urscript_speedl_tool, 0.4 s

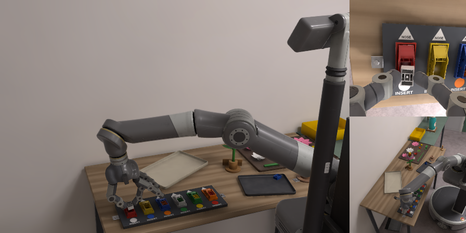R -161 780 1183, 13 98 11, 93 -16 33, 17, tips 0 -22 176, 30 113 166, 0 18 178, -30 114 166. Camera 845, 0 36 93, 100 0 0

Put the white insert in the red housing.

speedl(in_tool([0.002, 0.000, 0.017, 0.05, 0.00, -0.01]), a=5)
rq_move(252)
set_thumb([0.000, 0.000, 0.000])
set_index([0.000, 0.000, 0.000])
set_middle([0.000, 0.000, 0.000])
set_ring([0.000, 0.000, 0.000])
